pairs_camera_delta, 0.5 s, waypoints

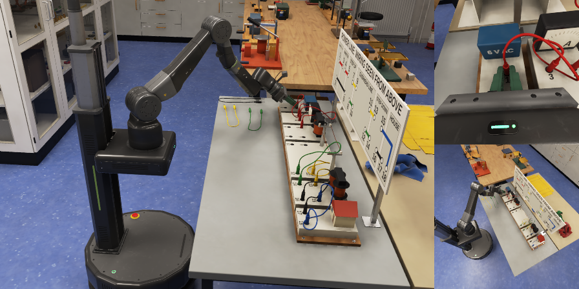R 382 -198 2001, 80 56 24, -8 48 -88, 11. Base. Camera 854, 2 -87 -49

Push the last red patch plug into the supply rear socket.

position x=+1 y=+1 z=+0 rotation rx=+0.2 ry=-0.5 rz=+0.9 grip=+19 | base forward=+0 left=+0 turn_left=+0.0
